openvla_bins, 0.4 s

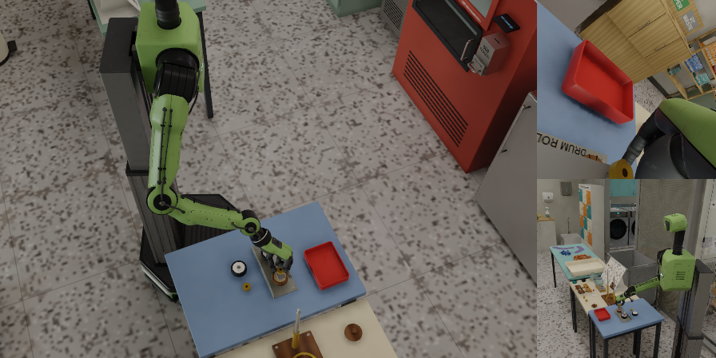R 37 300 1976, -3 85 53, 100 6 -3, 10, tips 15 32 124, 15 68 125, 6 45 63, -10 43 56. Base. Camera 1882, 0 -57 -82

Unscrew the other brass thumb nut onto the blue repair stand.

104 156 110 133 144 150 0 128 128 128 128 128 128 128 128 128 128 128 128 128 128 128
